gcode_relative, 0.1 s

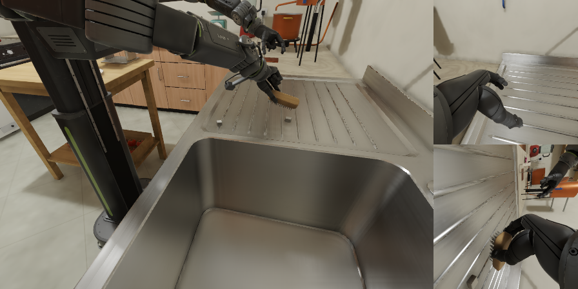R 617 50 946, 67 0 -74, 0 100 0, 28, tips 18 16 104, 19 57 105, 5 57 105, -9 36 47, -18 35 43. L 589 331 1023, 32 -56 -77, -87 -50 0, 71, tips 13 2 104, 20 -81 105, 6 -80 106, -8 -34 55, -18 -33 50. Camera 592 -592 1203, -21 78 -58, 97 25 -2

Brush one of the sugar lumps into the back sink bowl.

T1 G91 G1 X-0.1 Y-1.8 Z-3.0 A0.0 B0.0 C1.5 S13.0
T1 M100 (thumb) -1.5 0.3 0.9
T2 G91 G1 X0.0 Y0.0 Z0.0 A0.0 B0.0 C0.0 S70.8
